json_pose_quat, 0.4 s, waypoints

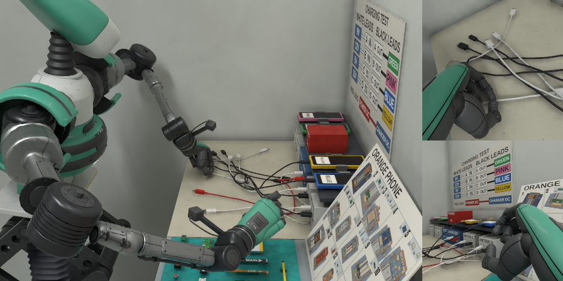R 534 -112 123, 14 90 -41, 70 20 69, 6, tips 17 31 106, 18 62 108, 6 43 74, -10 40 66, -21 39 60. L 375 327 4, 35 -12 -93, -14 -99 7, 0, tips 18 -38 106, 19 -51 108, 7 -45 63, -10 -43 56, -22 -42 51. Base. Camera 503 -1185 714, -8 93 -36, 100 8 -2
{"right": {"position": [0.534, -0.112, 0.123], "rotation": [0.149, -0.357, -0.761, -0.520], "gripper": 0.006, "thumb": [0.017, 0.031, 0.106], "index": [0.018, 0.062, 0.108], "middle": [0.006, 0.043, 0.074], "ring": [-0.010, 0.040, 0.066], "little": [-0.021, 0.039, 0.060]}, "left": {"position": [0.375, 0.327, 0.004], "rotation": [0.050, 0.980, -0.062, 0.180], "gripper": 0.000, "thumb": [0.018, -0.038, 0.106], "index": [0.019, -0.051, 0.108], "middle": [0.007, -0.045, 0.063], "ring": [-0.010, -0.043, 0.056], "little": [-0.022, -0.042, 0.051]}, "base": [0.000, 0.000, 0.000]}

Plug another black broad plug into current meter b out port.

{"right": {"position": [0.535, -0.112, 0.123], "middle": [0.007, 0.043, 0.074]}, "left": {"position": [0.367, 0.332, 0.005], "rotation": [0.050, 0.982, -0.047, 0.178], "thumb": [0.018, -0.044, 0.103], "index": [0.021, -0.045, 0.104], "ring": [-0.011, -0.042, 0.056], "little": [-0.021, -0.041, 0.052]}}
